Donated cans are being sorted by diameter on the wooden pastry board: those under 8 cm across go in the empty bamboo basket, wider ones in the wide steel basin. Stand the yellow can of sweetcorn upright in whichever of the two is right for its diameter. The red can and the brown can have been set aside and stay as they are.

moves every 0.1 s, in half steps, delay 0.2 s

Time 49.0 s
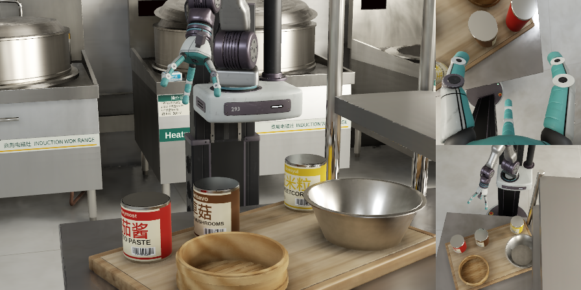C515 R483574639485587453407504537119t500431623i559534623m441534623e505489708

R498500500
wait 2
R500502500e497492493
Re496488489
Re497486487
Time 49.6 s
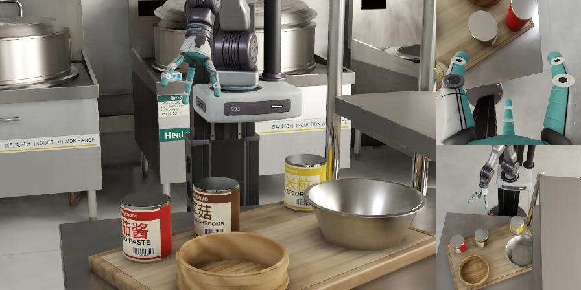C515 R483574639485587453407504537119t500431623i559534623m441534623e505489708

Re495484485
Re494482482
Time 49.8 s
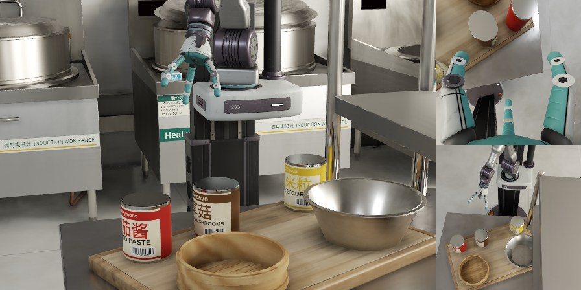C515 R483574639485587453407504537119t500431623i559534623m441534623e504487707

Re492480480
R498502500e493478476
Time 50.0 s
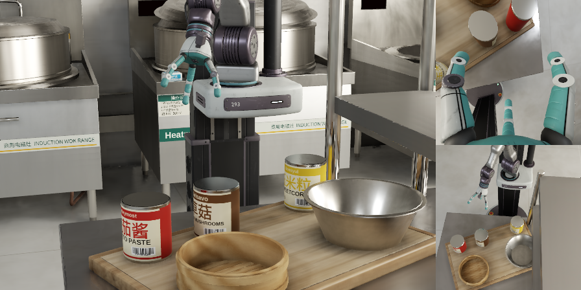C515 R483574639485587453407504537119t500431623i559534623m441534623e504485705

Re492476474
Re490476471
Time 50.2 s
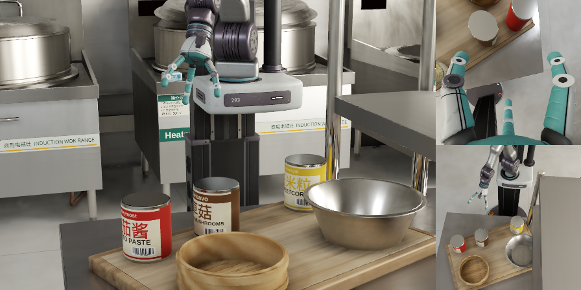C515 R483574639485587453407504537119t500431623i559534623m441534623e503483702

Re489474469
Re489474465
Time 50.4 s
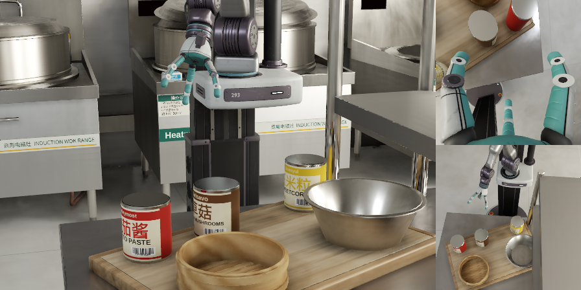C515 R483574639485587453407504537119t500431623i559534623m441534623e502480699

Re488476462
Re488478462
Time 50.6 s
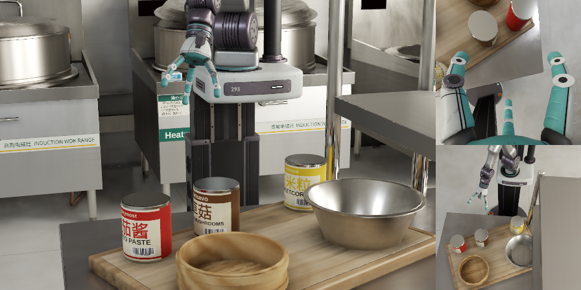C515 R483574639485587453407504537119t500431623i559534623m441534623e500477695

Re488480462
Re488482462
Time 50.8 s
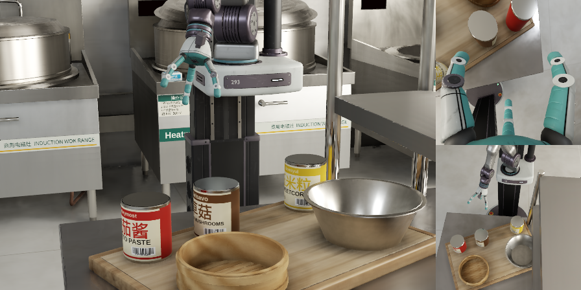C515 R483574639485587453407504537119t500431623i559534623m441534623e499475691

Re488484462
Re488486462
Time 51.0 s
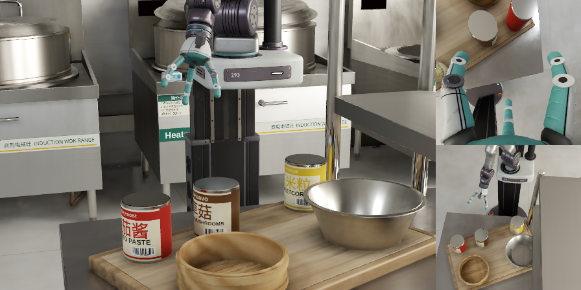C515 R483574639485587453407504537119t500431623i559534623m441534623e498473687

Re488488462
Re488490462
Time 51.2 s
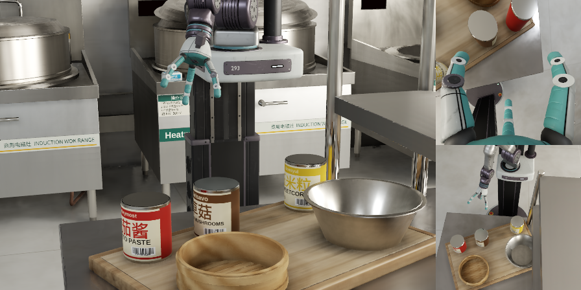C515 R483574639485587453407504537119t500431623i559534623m441534623e496471683

Re488492462
R500500502e487492464
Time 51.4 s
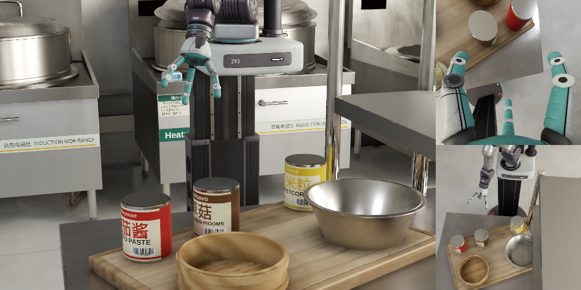C515 R483574639485587453407504537119t500431623i559534623m441534623e495470679

Re489494465
Re489496467
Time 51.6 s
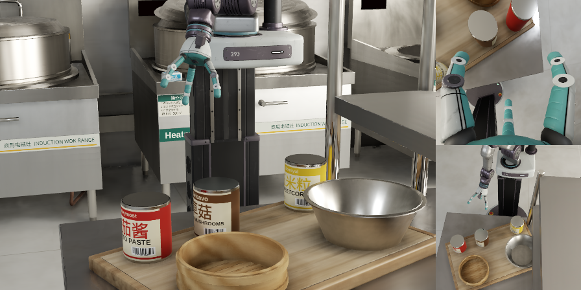C515 R483574639485587453407504537119t500431623i559534623m441534623e494469675

Re490496469
Re492498474
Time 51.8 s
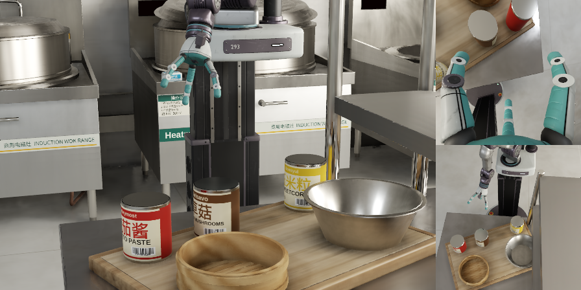C515 R483574639485587453407504537119t500431623i559534623m441534623e492468672

Re494498480
Re495498485
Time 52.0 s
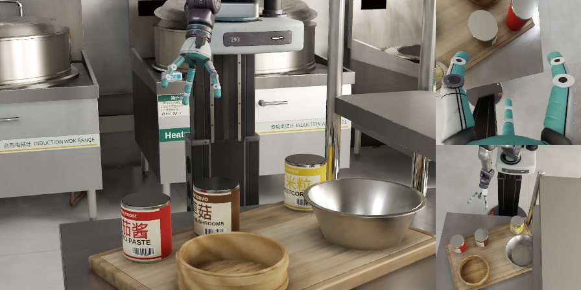C515 R483574639485587453407504537119t500431623i559534623m441534623e491468668

Re497498487
Re496498489
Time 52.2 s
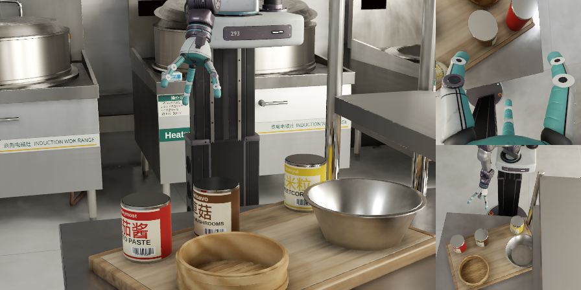C515 R483575639485587453407504537119t500431623i559534623m441534623e491468667

hold
R500498502e499498496
